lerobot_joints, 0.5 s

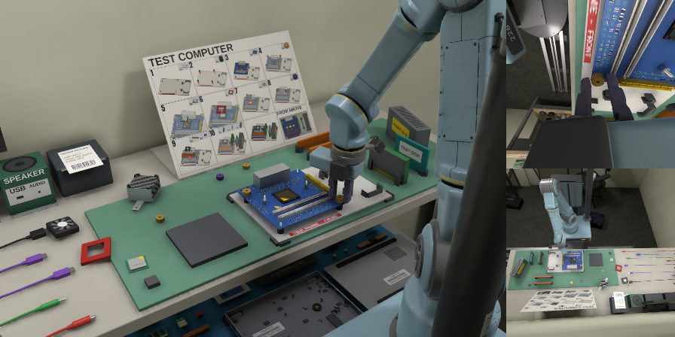R joints 45 16 40 139 -30 36 -106, 370 -58 54, 0 0 -100, 95 32 0, 22. Torso joints 463. Base. Camera -257 564 625, 73 -46 -50, -55 -84 -2
{"j1.pos": 45.4, "j2.pos": 16.0, "j3.pos": 40.0, "j4.pos": 138.6, "j5.pos": -29.6, "j6.pos": 35.6, "j7.pos": -106.5, "grip.pos": 30, "t1.pos": 463.3, "forward.pos": 0.0, "left.pos": 0.0, "turn_left.pos": 0.0}

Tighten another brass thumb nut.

{"j1.pos": 54.2, "j2.pos": 19.5, "j3.pos": 50.4, "j4.pos": 137.5, "j5.pos": -38.5, "j6.pos": 38.3, "j7.pos": -146.4, "grip.pos": 15, "t1.pos": 463.3, "forward.pos": 0.0, "left.pos": 0.0, "turn_left.pos": 0.0}
